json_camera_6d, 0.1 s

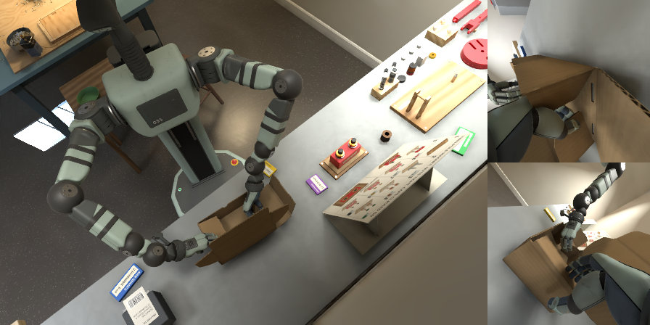R -120 282 1115, 40 43 81, 80 -59 -9, 51, tips 13 8 105, 18 74 105, 3 69 105, -11 70 102. L 64 200 1185, 59 77 22, 80 -59 -9, 0, tips 13 -34 104, 16 -46 106, 3 -42 103, -10 -37 101. Base. Camera 1170, -15 -45 -88
{"right": {"position": [-0.120, 0.282, 1.115], "rotation": [-0.435, -0.686, 0.583, 0.804, -0.587, -0.090], "gripper": 0.051, "thumb": [0.013, 0.008, 0.105], "index": [0.018, 0.074, 0.105], "middle": [0.003, 0.069, 0.105], "ring": [-0.011, 0.070, 0.102]}, "left": {"position": [0.064, 0.200, 1.185], "rotation": [-0.056, -0.232, 0.971, 0.803, -0.588, -0.094], "gripper": 0.000, "thumb": [0.013, -0.034, 0.104], "index": [0.016, -0.046, 0.106], "middle": [0.003, -0.042, 0.103], "ring": [-0.010, -0.037, 0.101]}, "base": [0.000, 0.000, 0.000]}

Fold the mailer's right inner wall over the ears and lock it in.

{"right": {"position": [-0.120, 0.286, 1.119], "rotation": [-0.451, -0.674, 0.586, 0.842, -0.539, 0.027], "gripper": 0.051, "thumb": [0.013, 0.008, 0.105], "index": [0.018, 0.073, 0.105], "middle": [0.003, 0.070, 0.105], "ring": [-0.011, 0.070, 0.102]}, "left": {"position": [0.065, 0.201, 1.189], "rotation": [-0.053, -0.236, 0.970, 0.801, -0.590, -0.100], "gripper": 0.001, "thumb": [0.013, -0.051, 0.097], "index": [0.016, -0.030, 0.099], "middle": [0.003, -0.041, 0.103], "ring": [-0.010, -0.037, 0.101]}, "base": [0.000, 0.000, 0.000]}
